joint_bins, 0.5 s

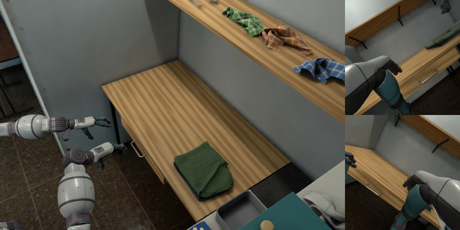R joints 84 48 -70 126 21 -75 69, 708 -96 1002, 32 4 -95, 94 12 33, 119, tips 21 -14 151, 30 129 153, 6 130 155. L joints 38 42 -26 116 6 -45 40, 749 220 885, 52 -8 -85, -84 14 -53, 119, tips 21 13 152, 30 -128 154, 6 -130 155. Torso joints 472. Base. Camera 482 -986 2212, 39 59 -71, 85 -53 2

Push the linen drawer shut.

133 132 130 132 133 127 128 255 128 128 128 128 128 128 128 128 128 150 140 126 143 165 85 121 255 128 128 128 128 128 128 128 128 128 128 128 128 128
